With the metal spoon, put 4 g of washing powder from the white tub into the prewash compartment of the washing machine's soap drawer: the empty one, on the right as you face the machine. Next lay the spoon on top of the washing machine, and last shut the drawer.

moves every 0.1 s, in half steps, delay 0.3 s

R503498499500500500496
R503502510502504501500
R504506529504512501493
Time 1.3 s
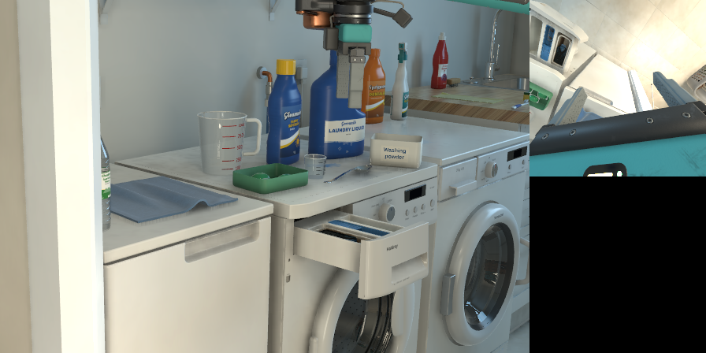C513 R536546588500600500507500400110

R507514556505524504500
R510522583509536505491
R512530608511550506500
R513536628514560507491
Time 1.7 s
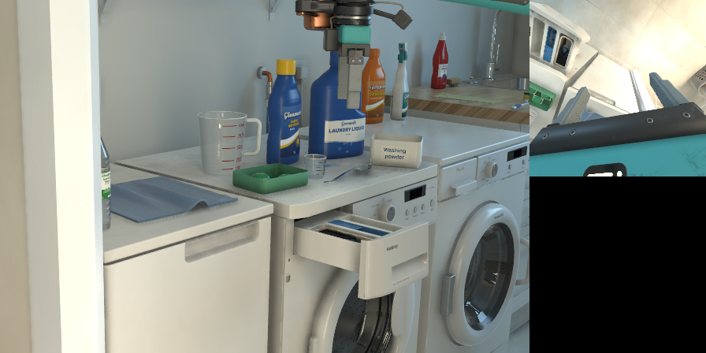C513 R536547590500600501503501400099

R515540641516570508500
R517540647520574509491
R516540648520578509500
R517540647522580510492
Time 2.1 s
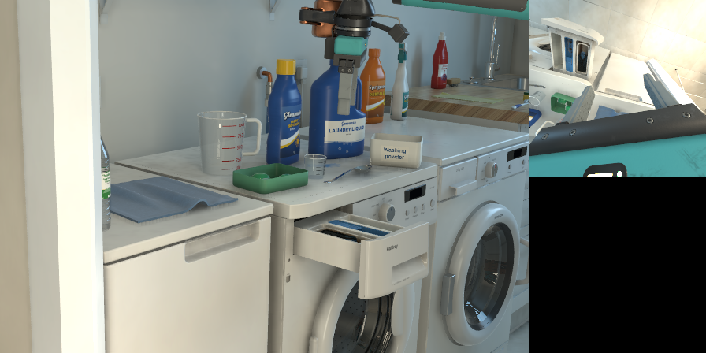C513 R538553609498600508474507404081

R518540645522582510500
R518540643523584508491
R519538641520584509500
R519538641520584509491
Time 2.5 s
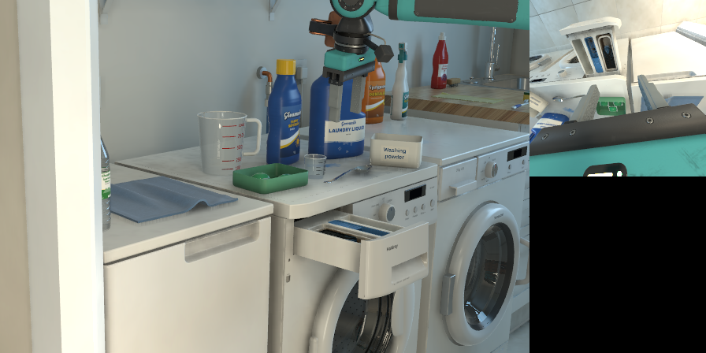C513 R540560634499598519433513427064

R519538641522582510500
R521538642523582508491
R521538642523582508500
R522538644521582508491
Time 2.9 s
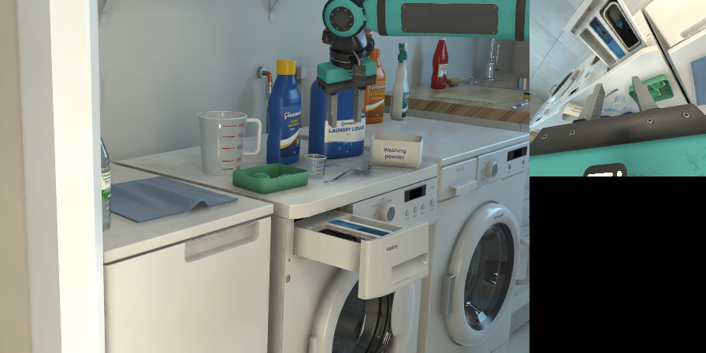C513 R543567658505596529406515469046

R522540644520580509500
R520542644520576509492
R519546641518570509500
R519554637517564506500
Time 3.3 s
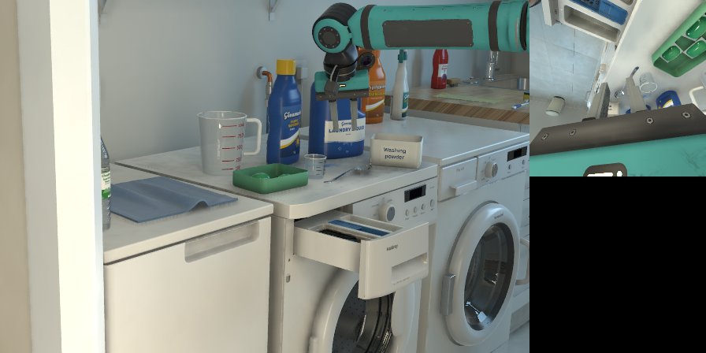C513 R546574682516592535402511517028

R518570619513550505500
R515588595509536503500
R510588565506520502500
R507576541504508501497
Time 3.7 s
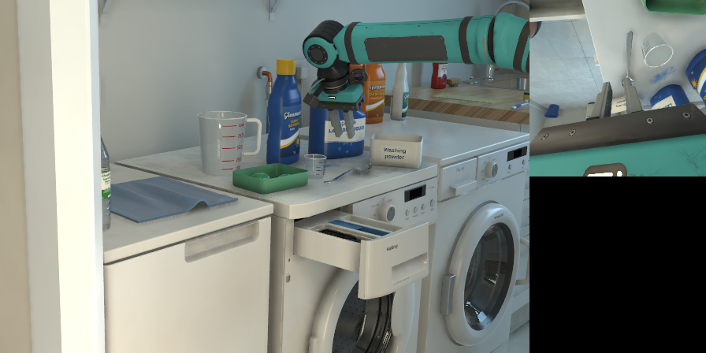C513 R549583707526590535417503556020

R505550521
hold
hold
R503500499500500500500
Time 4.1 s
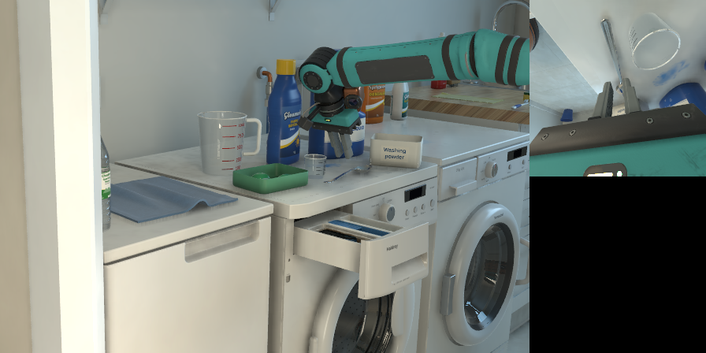C513 R551598718530589534424500565017

hold
hold
R501496498
hold
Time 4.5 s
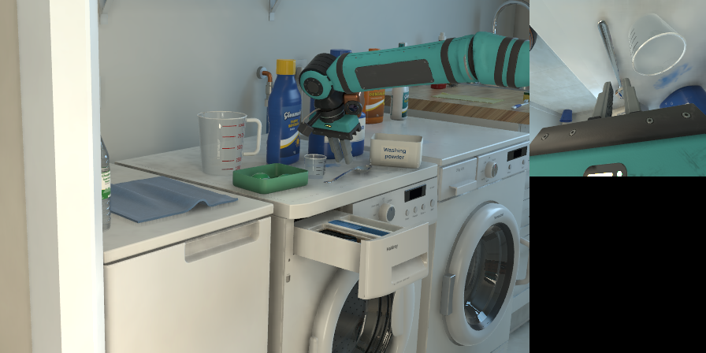C513 R551600719530589534424500565017

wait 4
R503494497
hold
R503494497
hold
hold
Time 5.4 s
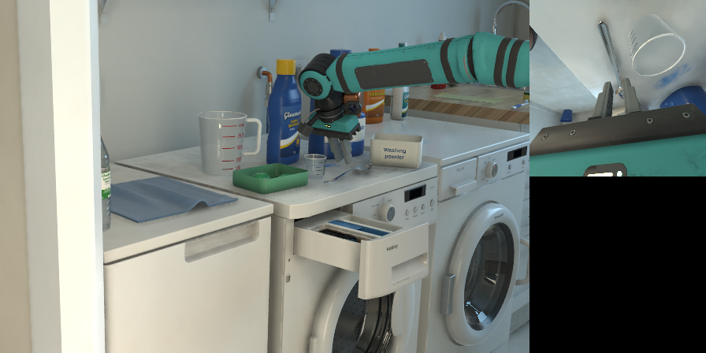C513 R551600719530589534424500565017

R503506499
R503518499
R503530499
R502534501
R502532501
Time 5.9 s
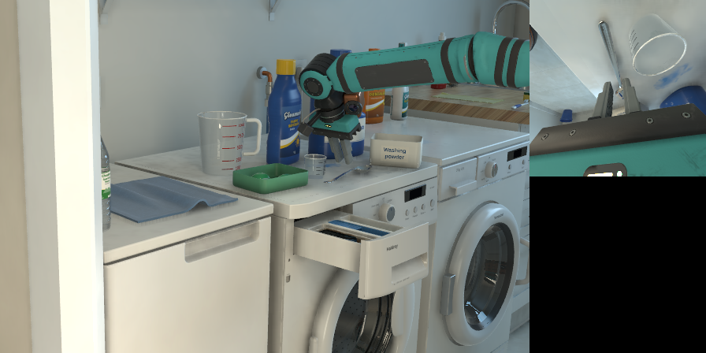C513 R551600718530589534424500565017

R502528501
hold
R503506499
hold
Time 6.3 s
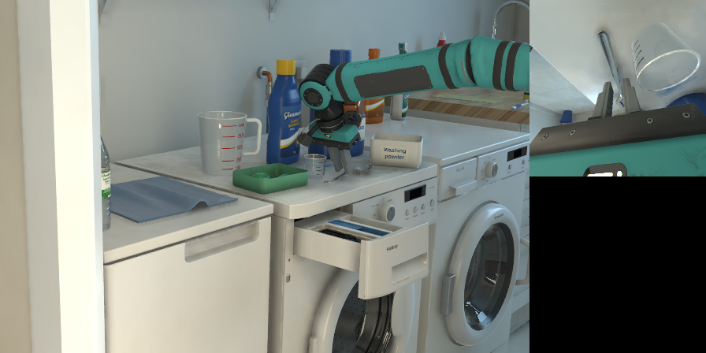C513 R551606719530589534424500565017

R503496499500500500483
hold
hold
hold
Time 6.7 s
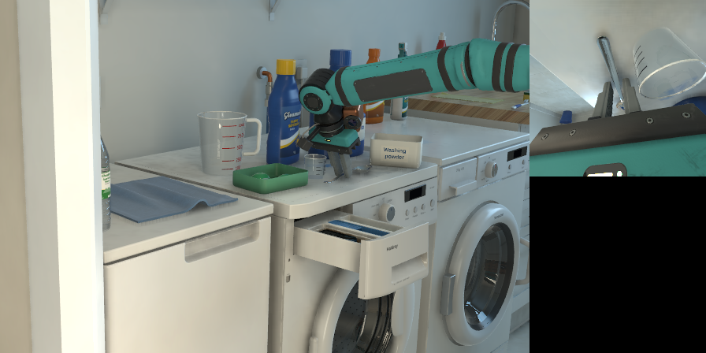C513 R551608719530589534424500565015

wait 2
R503476497
R503454497
R501420496
R503398499500498500500
R512386507498490499500
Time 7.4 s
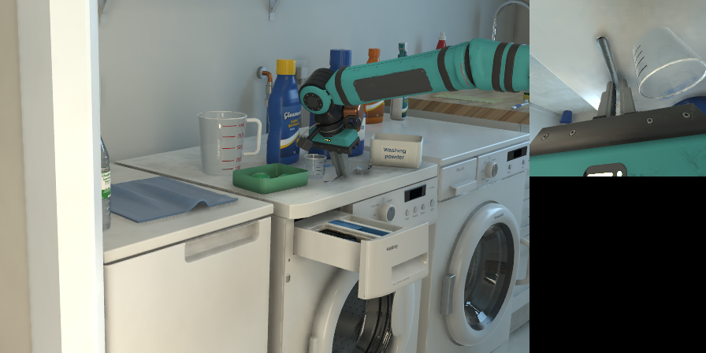C513 R551608719530589534424500565008

R528390517494480498500
R555412535485458495500
R578436550477436492500
R593458559471420492500
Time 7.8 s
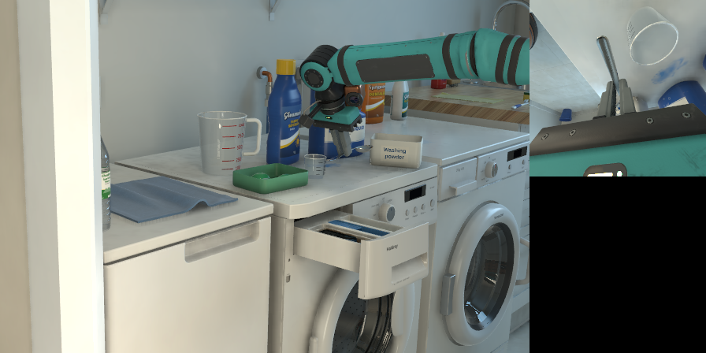C513 R551593719529589534423501564008

R598472563469412491500
R597480561469408491500
R596480558469406491500
R597482556469406491500
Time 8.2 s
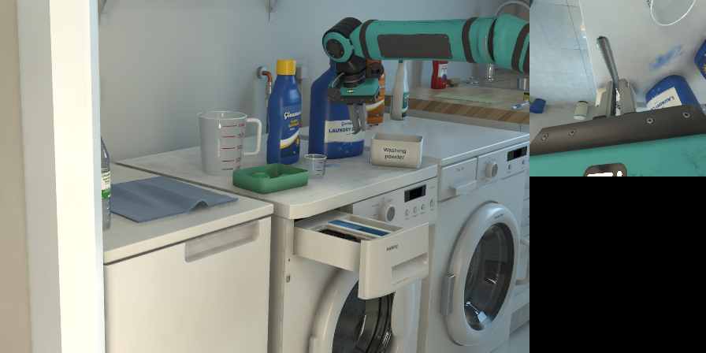C513 R562581727522592531407510536008

R597482556470406489500
R597482556468406488500
R598482557468406488500
R602482558467406490500
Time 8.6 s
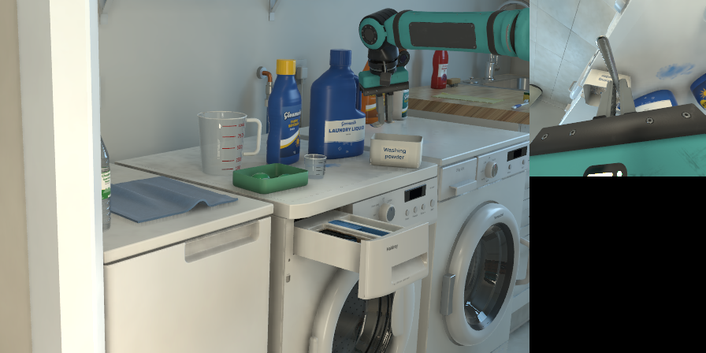C513 R579578737512597522403517480008

R602480558469410491500
R595480554471420492500
R585484548476432491500
R566486535481448493500
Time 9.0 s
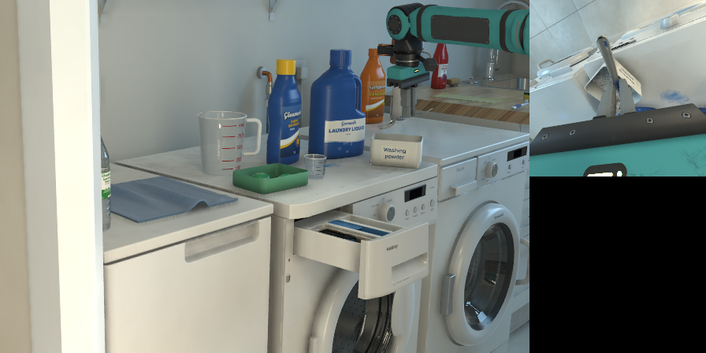C513 R595576747509599509430513429008

R549490524489464496500
R528492512494480498500
hold
hold
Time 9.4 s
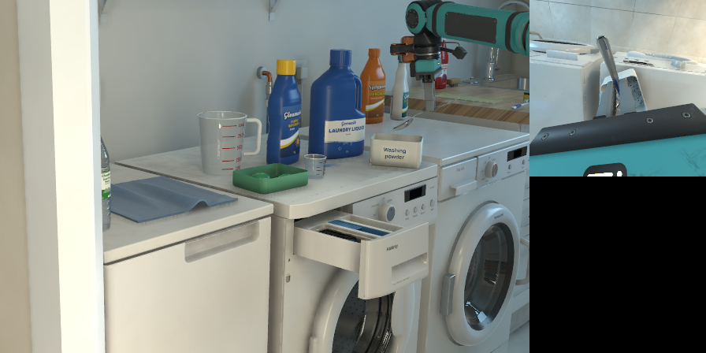C513 R610573756512599498466503406008

hold
R503496499
hold
R498506499498498499500
